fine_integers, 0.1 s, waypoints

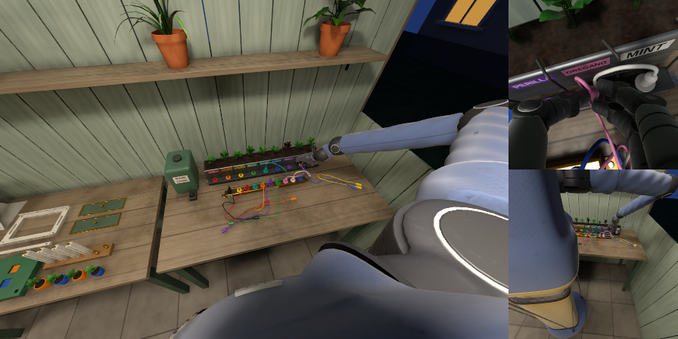R 727 -655 910, 57 -11 -82, -44 -88 -19, 3, tips 0 -15 174, 15 13 178, -15 9 175. Base. Camera 123 -40 1738, 61 -26 -75, -40 -92 0
72697,-65500,91019,-28566,7591,-9362,339,0,-1526,17363,1517,1253,17828,-1517,872,17546,0,0,0

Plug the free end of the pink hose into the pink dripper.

73137,-65170,90181,-28478,7557,-9503,0,0,935,16070,1517,-1347,16527,-1517,-1083,16587,11,-1,4
